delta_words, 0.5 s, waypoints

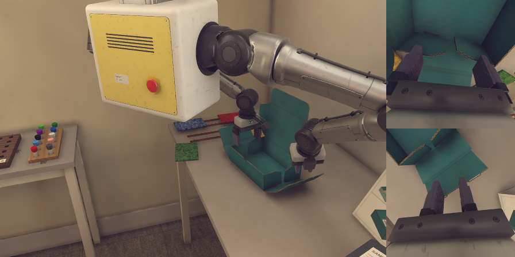R 320 621 953, 6 89 45, 100 -5 -3, 29. L 185 681 1272, 0 100 0, -90 0 -43, 90. Base. Camera 1565, -3 44 90, 100 6 0

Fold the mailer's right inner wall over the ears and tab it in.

R right 30 down 11 near 44 tipnear 12 cw 44 tipleft 22 L left 3 down 5 near 1 tipaway 0 close 1 B500500500
